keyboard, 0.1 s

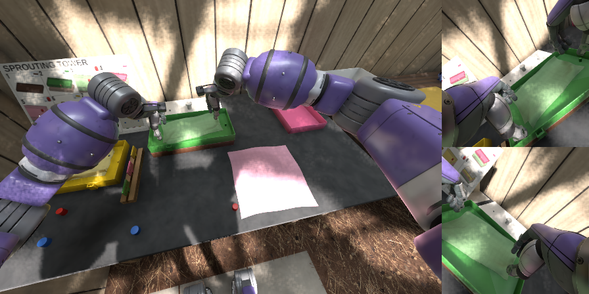R -27 352 450, 0 100 0, -37 0 93, 25, tips 15 27 124, 21 67 125, 4 67 125, -13 67 122. L -212 365 378, 0 100 0, 12 0 -99, 61, tips 15 -9 124, 21 -85 126, 4 -85 126, -13 -85 122. Base. Camera 480, 0 78 63, 100 0 0

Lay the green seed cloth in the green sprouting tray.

R> x1 L> d3 f4 s6 q1 z8
